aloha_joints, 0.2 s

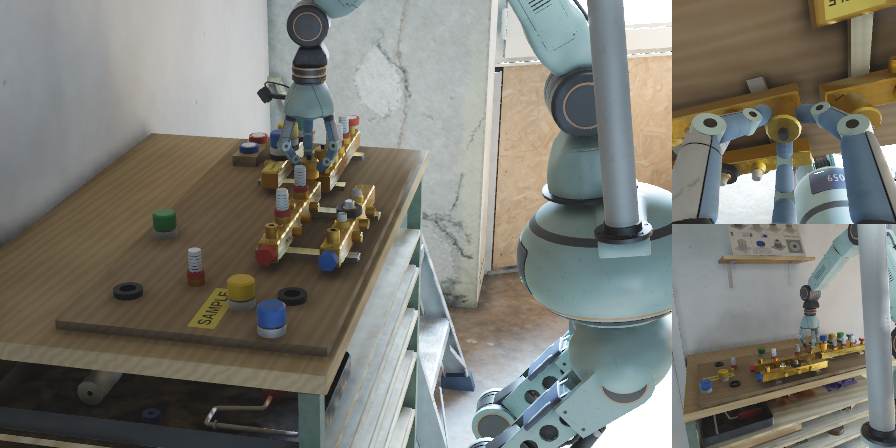R joints -9 15 108 -1 48 143, 436 70 100, 1 1 -100, -69 -72 -1, 28, tips 0 -22 146, 19 10 146, -19 12 146. Torso joints 243. Base. Camera 3 1830 700, 20 -91 -37, -98 -21 0
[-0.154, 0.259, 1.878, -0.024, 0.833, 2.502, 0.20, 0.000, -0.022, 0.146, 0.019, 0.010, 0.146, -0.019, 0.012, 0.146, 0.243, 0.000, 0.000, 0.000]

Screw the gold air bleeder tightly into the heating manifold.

[-0.157, 0.255, 1.882, -0.031, 0.832, 2.929, 0.19, 0.000, -0.023, 0.146, 0.020, 0.011, 0.146, -0.020, 0.013, 0.146, 0.243, 0.000, 0.000, 0.000]
